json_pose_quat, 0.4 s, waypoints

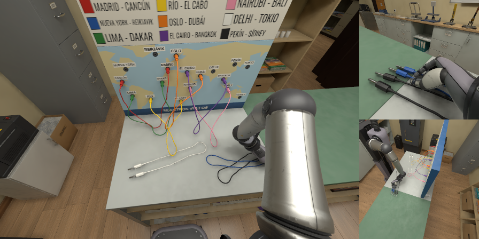R 382 -448 13, 17 -67 -72, -97 -24 0, 0, tips 13 30 105, 13 49 106, 5 37 62, -8 34 56. Base. Head -6 49. Camera 129 -10 609, 66 -6 -75, -10 -99 0
{"arm": {"position": [0.382, -0.448, 0.013], "rotation": [0.229, 0.731, -0.571, 0.294], "gripper": 0.000, "thumb": [0.013, 0.030, 0.105], "index": [0.013, 0.049, 0.106], "middle": [0.005, 0.037, 0.062], "ring": [-0.008, 0.034, 0.056]}, "base": [0.000, 0.000, 0.000], "head": [-0.100, 0.850]}

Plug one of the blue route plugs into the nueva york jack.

{"arm": {"position": [0.380, -0.449, 0.010], "gripper": 0.015, "thumb": [0.012, 0.020, 0.105], "index": [0.012, 0.058, 0.106], "middle": [0.005, 0.037, 0.063]}}
